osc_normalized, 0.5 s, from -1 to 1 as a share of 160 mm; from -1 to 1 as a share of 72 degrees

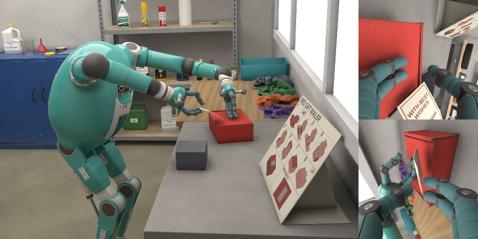R 533 -109 957, 69 54 -48, -45 -19 -87, 15, tips 0 -17 145, 12 16 146, -12 15 146. L 668 -33 916, 34 -76 -55, 18 -52 83, 30, tips 0 23 145, 12 -24 147, -12 -24 147. Base. Camera 1005 -1811 1463, -30 90 -30, 95 30 -4

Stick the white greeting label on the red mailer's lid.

[0.000, 0.000, 0.000, 0.000, 0.000, 0.000, 0.76, 0.000, 0.000, 0.000, 0.000, 0.000, 0.000, 0.000, 0.006, 0.001, -0.003, -0.003, -0.001, 0.000, 0.000, 0.000, 0.45, 0.000, 0.000, 0.000, 0.000, 0.011, -0.001, 0.000, 0.010, 0.000, 0.000, 0.000, 0.000]
